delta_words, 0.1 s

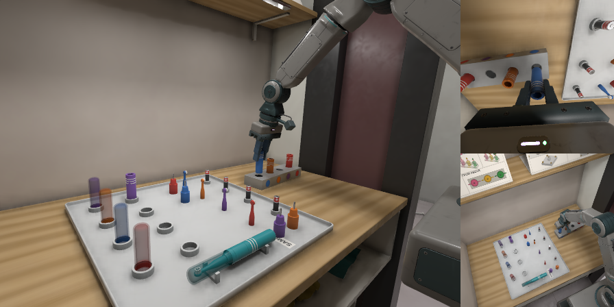R 108 180 820, -16 97 18, -74 0 -67, 25. Base. Camera 284, 1 21 98, 100 -3 0

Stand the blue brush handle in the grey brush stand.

R right 1 down 4 near 1 close 24 B500500500
